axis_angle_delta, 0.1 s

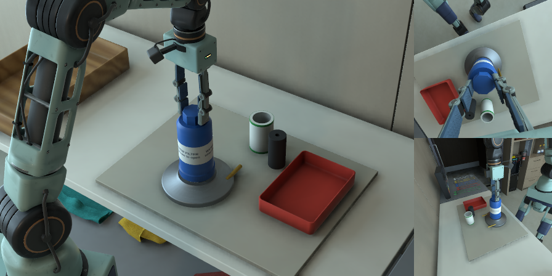R 462 -152 226, -1 1 -100, 44 90 0, 46. Base. Camera -664 -538 1116, 74 23 -63, 27 -96 -4

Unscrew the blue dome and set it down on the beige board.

position: -0.1 0.0 0.3; rotation: 0.01 -0.05 1.00 6.5; gripper: 3.7
base: 0.0 0.0 0.0
